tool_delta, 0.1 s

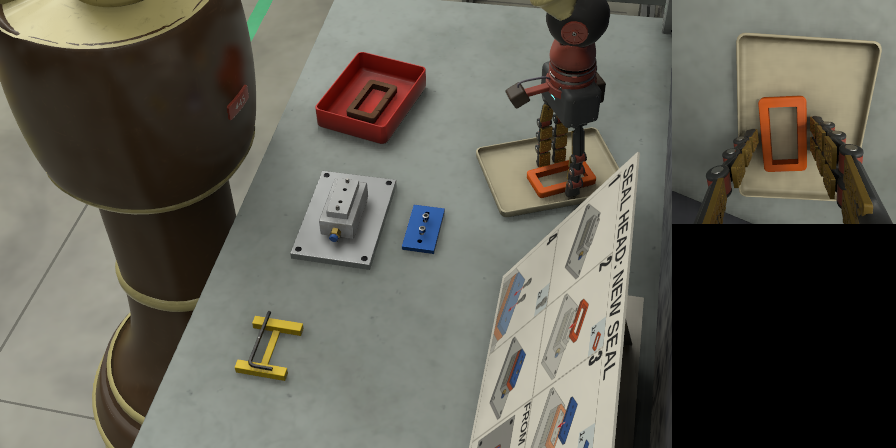R 261 1068 1122, 1 100 0, -27 0 96, 63. Camera 1945, -6 72 69, 100 8 0

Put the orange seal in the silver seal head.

R499500501500500500481
